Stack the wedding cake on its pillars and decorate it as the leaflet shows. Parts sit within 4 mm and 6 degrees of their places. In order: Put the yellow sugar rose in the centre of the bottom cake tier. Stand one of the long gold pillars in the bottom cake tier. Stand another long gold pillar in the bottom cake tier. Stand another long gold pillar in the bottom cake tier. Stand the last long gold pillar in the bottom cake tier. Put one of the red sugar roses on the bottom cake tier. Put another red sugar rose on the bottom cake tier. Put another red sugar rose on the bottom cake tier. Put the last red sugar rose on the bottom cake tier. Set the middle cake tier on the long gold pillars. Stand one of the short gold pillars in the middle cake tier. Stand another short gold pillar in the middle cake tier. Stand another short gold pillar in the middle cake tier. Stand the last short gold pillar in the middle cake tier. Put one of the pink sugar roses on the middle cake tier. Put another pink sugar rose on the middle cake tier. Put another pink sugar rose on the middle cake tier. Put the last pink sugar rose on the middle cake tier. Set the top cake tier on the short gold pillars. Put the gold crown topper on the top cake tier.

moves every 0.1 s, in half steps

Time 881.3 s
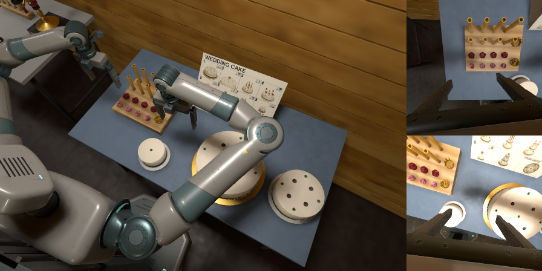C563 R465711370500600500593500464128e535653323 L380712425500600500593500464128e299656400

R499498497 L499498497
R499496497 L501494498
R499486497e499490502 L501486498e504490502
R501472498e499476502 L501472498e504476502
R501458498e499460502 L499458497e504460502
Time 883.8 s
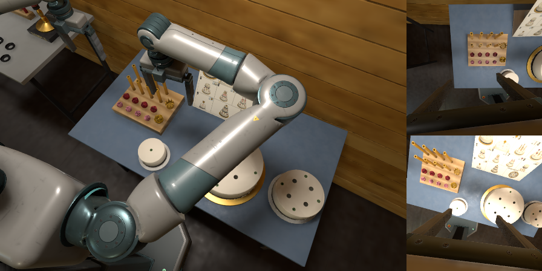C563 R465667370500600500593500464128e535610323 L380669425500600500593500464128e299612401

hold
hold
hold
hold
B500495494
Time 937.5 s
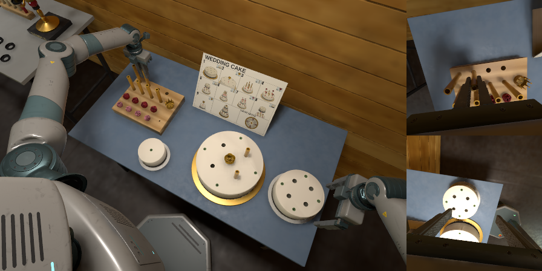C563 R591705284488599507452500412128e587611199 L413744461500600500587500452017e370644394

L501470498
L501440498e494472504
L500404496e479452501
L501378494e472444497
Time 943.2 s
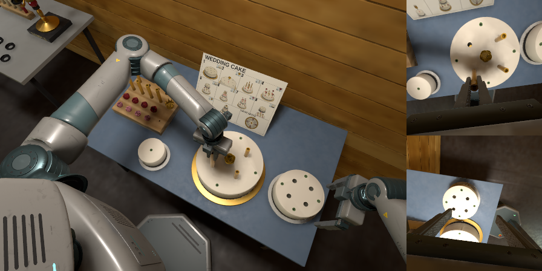C563 R591705284488599507452500412128e587610199 L499722335500600500588500452017e436637390

L498566499e506540492
L498580499e505548491
L497586501e505550489
L496584500
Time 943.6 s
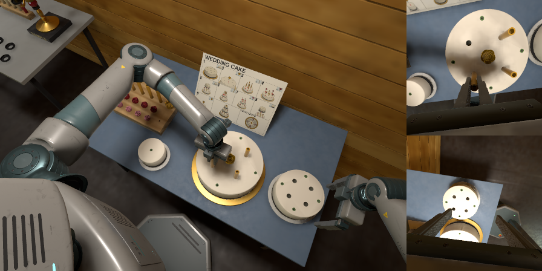C563 R591705284488599507452500412128e587610199 L500735335500600500587500452017e437644388

L496566500
L496546500
L498526499
L498514499
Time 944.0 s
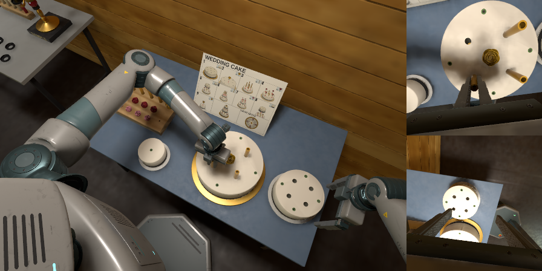C563 R591705284488599507452500412128e587610199 L499743335500600500588500452017e437650387

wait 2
L497500501
hold
L497500501500500500513
hold
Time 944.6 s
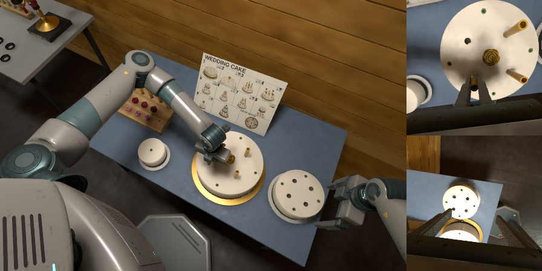C563 R591705284488599507452500412128e587610199 L500743335500600500588500452028e437651387

hold
hold
L496482498
L496458498
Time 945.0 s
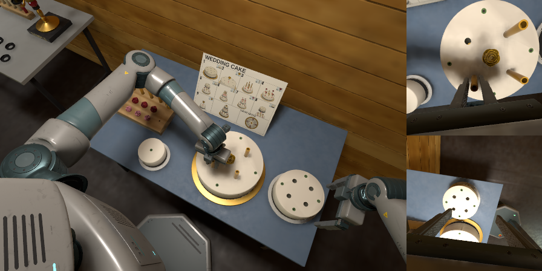C563 R591705284488599507452500412128e587610199 L500743335500600500587500452030e437650387

L497422501
L496390503e495430515
L488374514e484418519
L472372533e461416525
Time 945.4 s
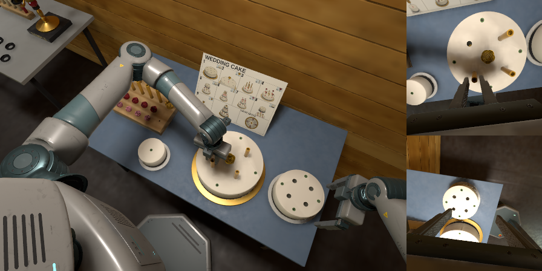C563 R591705284488599507452500412128e587610199 L499728336500600500588500452030e436641389

L453394557500498500500e430426532
L433426583500496500500
L420462601500494500500
L412488612499494502500
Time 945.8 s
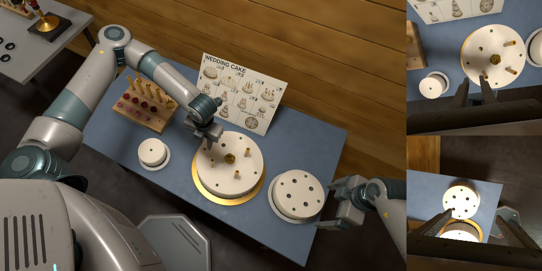C563 R591705284488599507452500412128e587611199 L491714347501600500588500453030e421631395

L409504613499492502500
L408510615
L409512613502492501500e370498508
L410514616502494501500e376496502
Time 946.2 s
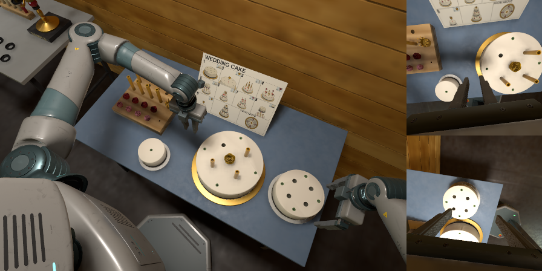C563 R591705284488599507452500412128e587610199 L476715366500600500590500456030e399631398

L411514614502492501500e383496497
L411514614500494500500e390498491
L411512614500494500506
L411512614500494500500
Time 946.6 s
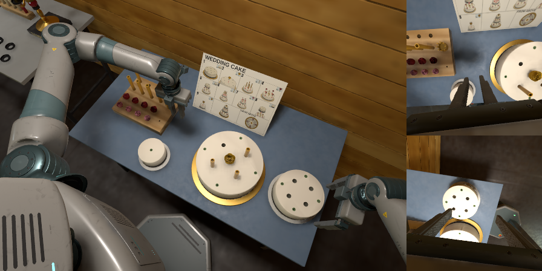C563 R591705284488599507452500412128e587611199 L462717385500600499592500460034e380630397

L413512615502492501500
L410512616502492501500
L410512616502492501500e435500483
L411512614e444500483
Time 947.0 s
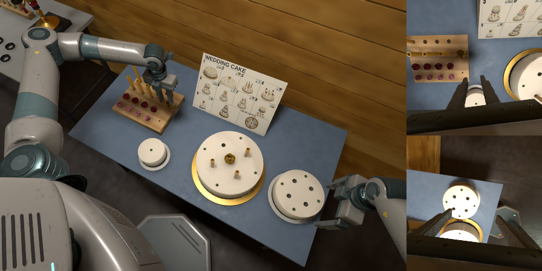C563 R591705284488599507452500412128e587610199 L448720404500600499593500464036e366631394

L411512614503494499500e452498485
L414512613503494499500
L411512614502492501500
L411510614502492501500
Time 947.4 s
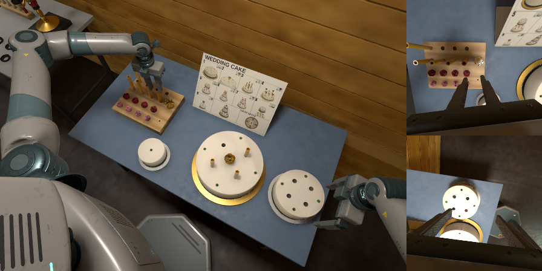C563 R591705284488599507452500412128e587610199 L433722423500600499594500467036e358631391

L411510614502492501500
L411512614
L411512614502494501500e506506501
L414512613503494499500e517506506
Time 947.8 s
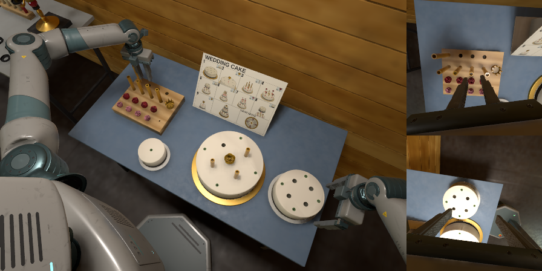C563 R591705284488599507452500412128e587610199 L419724442500600499596500470036e356633390

L414512613502492501500
L414512613502492501500
L421510603502494501500
L434506586
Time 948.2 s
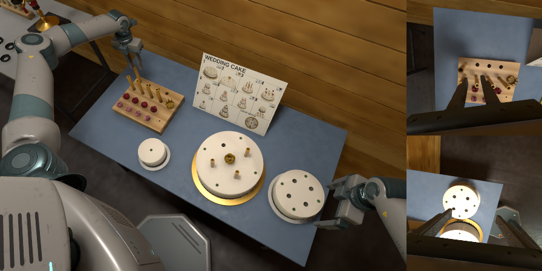C563 R591705284488599507452500412128e587610200 L405727461500600499597499475036e361635392

L453504557502496501500
L473500531
hold
hold
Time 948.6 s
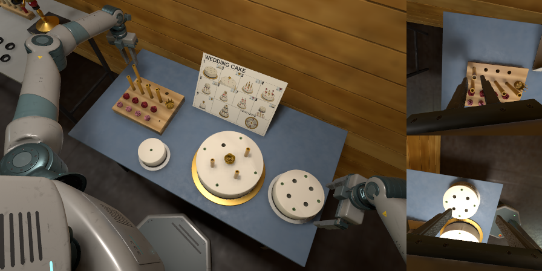C563 R591705284488599507452500412128e587610199 L399728469500600499597499476036e365637394

hold
hold
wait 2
L503496495
hold
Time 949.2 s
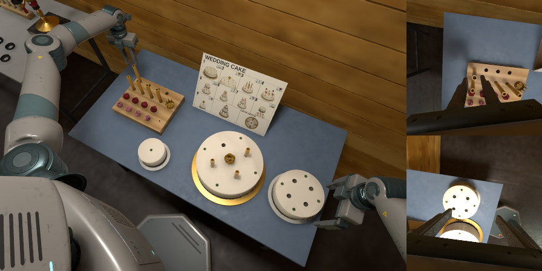C563 R591705284488599507452500412128e587610199 L399728469500600500597500476036e365637394

hold
hold
hold
L499520497
L500542496
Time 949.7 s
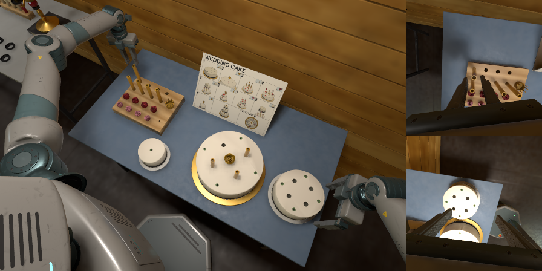C563 R591705284488599507452500412128e587610199 L399729468500600500597500476036e365637394

L500566496
L502574496e536536505
L501566498
L499552497
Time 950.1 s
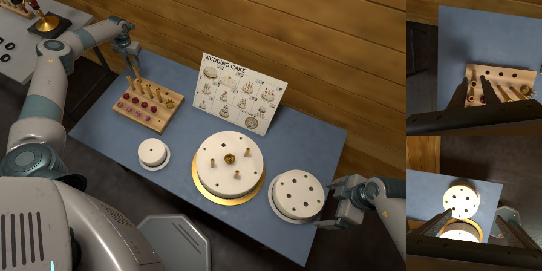C563 R591705284488599507452500412128e587610199 L400741468500600499597500476036e369642394

L499532497
L499518497
hold
hold
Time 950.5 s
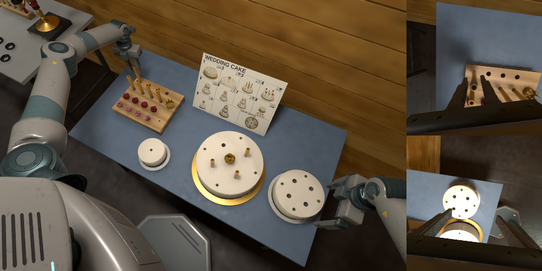C563 R591705284488599507452500412128e587610199 L399744468500600499597500476036e371645394

hold
L500498496502500501476
hold
hold
L499496497500500500493
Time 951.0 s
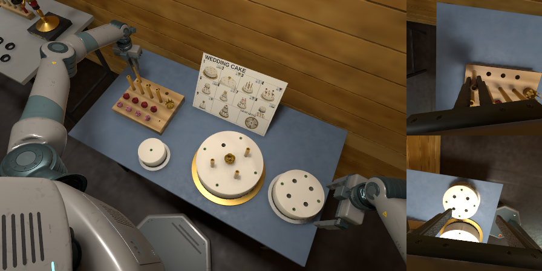C563 R591705284488599507452500412128e587611199 L399744468500600500597500476017e371645394

hold
L501496498500500500493
hold
hold
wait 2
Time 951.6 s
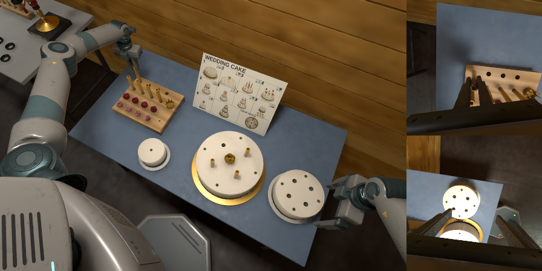C563 R591705284488599507452500412128e587611199 L400744468500600500597500476017e371645394

L499468497
L499438497
L500398496
L502372492
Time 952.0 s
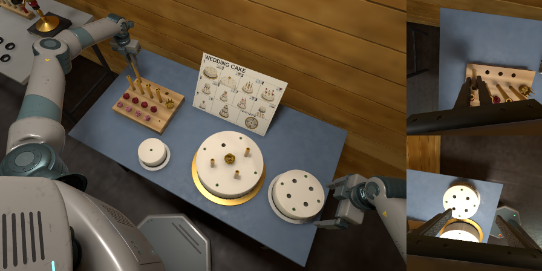C563 R591705284488599507452500412128e587611199 L400734468500600500597500476017e368641394

L514358482e464432495
L526356471
L545370451498502499500
L565390434498504499500
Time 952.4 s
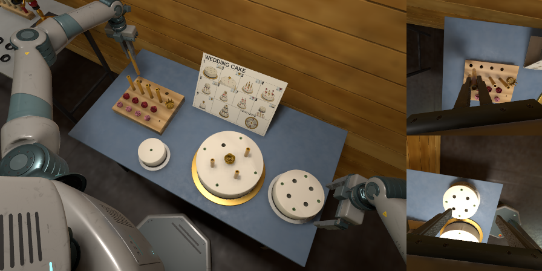C563 R591705284488599507452500412128e587610199 L404712464500600501597500476017e360630392

L582416418498506499500
L594440407500506500500
L603464399500506500500e506484501
L605480394498508499500e517488506
